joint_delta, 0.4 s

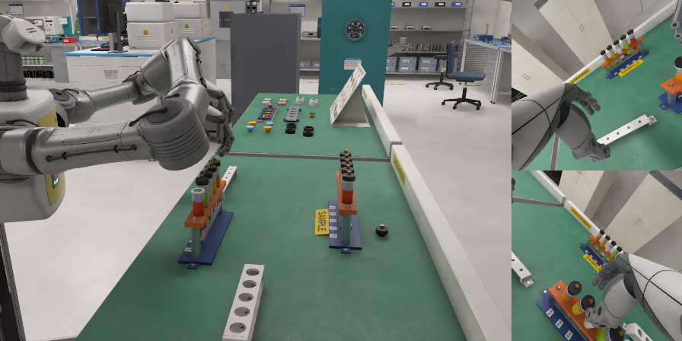R joints 89 52 -50 118 -109 106 -98, 519 -88 217, 0 0 -100, 100 -8 0, 44, tips 14 20 133, 26 80 135, 7 81 135, -11 44 71. L joints 67 67 -37 135 73 -92 63, 559 194 223, 0 0 -100, -96 27 0, 69, tips 12 -8 134, 26 -93 136, 7 -94 136, -11 -44 71. Torso joints 574. Base. Camera 397 -1249 567, 19 92 -33, 98 -21 0

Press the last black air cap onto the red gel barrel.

R495510512500510472453501t500499500i500500500m500500500r500500500 L500500500500500500500499t500500500i500500500m500501500r500500500 B500500500
